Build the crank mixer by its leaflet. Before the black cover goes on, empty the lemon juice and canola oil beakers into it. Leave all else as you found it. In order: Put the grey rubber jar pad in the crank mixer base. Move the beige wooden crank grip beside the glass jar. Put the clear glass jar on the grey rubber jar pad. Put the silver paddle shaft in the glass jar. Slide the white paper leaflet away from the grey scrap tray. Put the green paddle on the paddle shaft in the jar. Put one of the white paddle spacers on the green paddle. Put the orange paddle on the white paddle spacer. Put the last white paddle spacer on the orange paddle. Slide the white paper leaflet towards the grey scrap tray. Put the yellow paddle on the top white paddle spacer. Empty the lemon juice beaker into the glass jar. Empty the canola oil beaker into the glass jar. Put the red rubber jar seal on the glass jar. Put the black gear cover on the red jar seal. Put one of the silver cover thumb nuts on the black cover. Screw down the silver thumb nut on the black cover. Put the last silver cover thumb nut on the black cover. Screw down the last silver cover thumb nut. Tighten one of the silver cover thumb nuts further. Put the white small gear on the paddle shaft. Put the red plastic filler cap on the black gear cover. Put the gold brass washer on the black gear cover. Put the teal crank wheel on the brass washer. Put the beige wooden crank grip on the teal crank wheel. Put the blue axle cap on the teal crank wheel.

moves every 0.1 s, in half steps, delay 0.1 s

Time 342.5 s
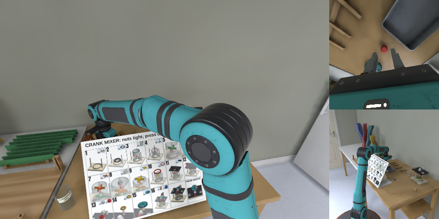C528 R425639401500600500588500452038

R502548499
R502534499
hold
hold
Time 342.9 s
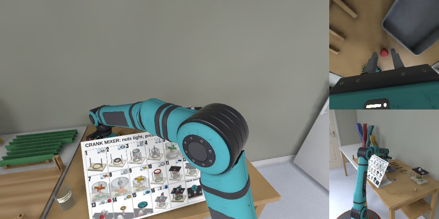C528 R425646401500600500588500452038

hold
R501498497500500500462
hold
hold
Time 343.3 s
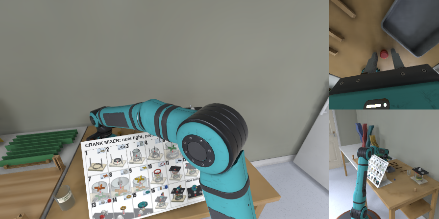C528 R425647401500600500588500452024

R502496499
R502494499
R502480499
R502462499
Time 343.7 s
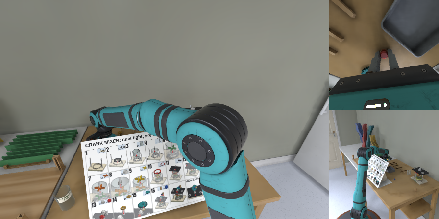C528 R425647401500600500588500452022

R502440499
R503426496
R503426496
R501434497
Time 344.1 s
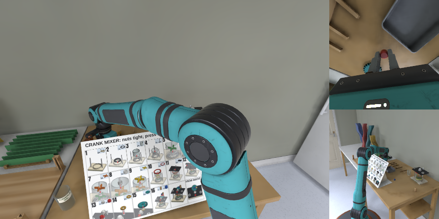C528 R425639401500600500588500452022

R502456499
R502474499
hold
hold
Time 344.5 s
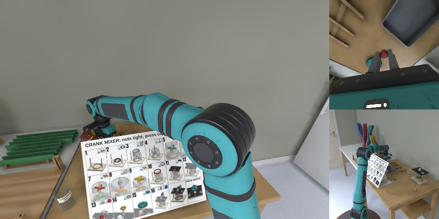C528 R425633401500600500588500452022

hold
hold
hold
hold
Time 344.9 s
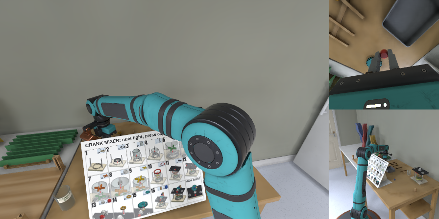C528 R425632401500600500588500452022

hold
hold
hold
hold
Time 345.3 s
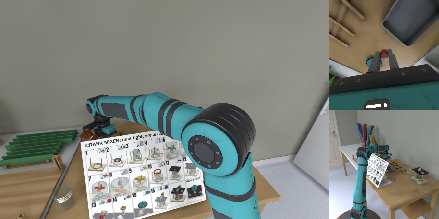C528 R425632401500600500588500452022

R516486505500498500500
R537476514500496500500
R568464529500494500500
R596456539500494500500
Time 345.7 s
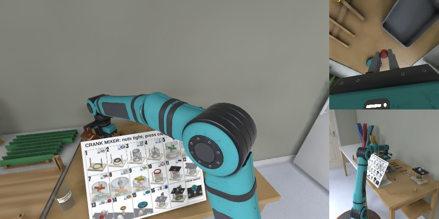C528 R428631402500600500588500453022

R616452550500492500500
R629452555500490500500
R634454558502490499500
R637456558502490499500
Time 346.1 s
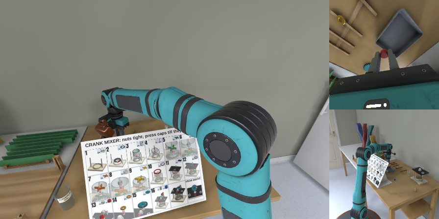C528 R443625409500600500590500456022

R637458558502490499500
R638458559500490500500
R636460559499490498500
R637462560501490497500
